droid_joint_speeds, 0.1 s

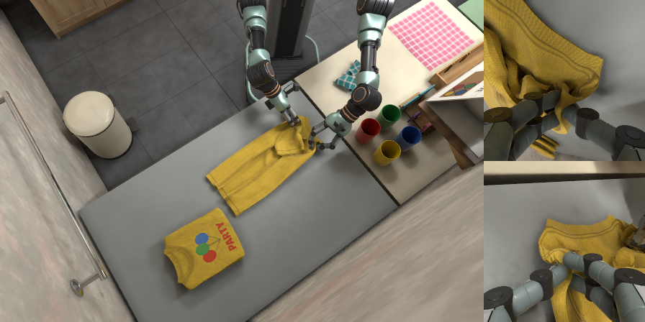R joints 17 -5 81 29 -76 -20, 593 -81 26, 35 53 -77, 85 18 50, 0, tips 0 -6 142, 12 7 144, -12 8 145. L joints 44 -12 38 28 -57 -122, 700 -18 39, 36 -57 -74, 53 78 -34, 0, tips 0 7 142, 12 -10 146, -12 -10 146. Torso joints 722. Base. Camera 1148 -304 1197, -33 2 -94, 5 100 1

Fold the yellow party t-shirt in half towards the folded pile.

[0.14, -0.03, 0.02, -0.17, -0.27, 0.85, 1.00, 0.000, 0.000, 0.000, 0.000, 0.000, 0.000, 0.000, 0.000, 0.000, -0.05, 0.00, 0.14, 0.08, -0.02, 0.39, 1.00, 0.000, 0.000, 0.000, 0.000, 0.000, 0.000, 0.000, 0.000, 0.000, -0.001, 0.000, 0.000, 0.00]
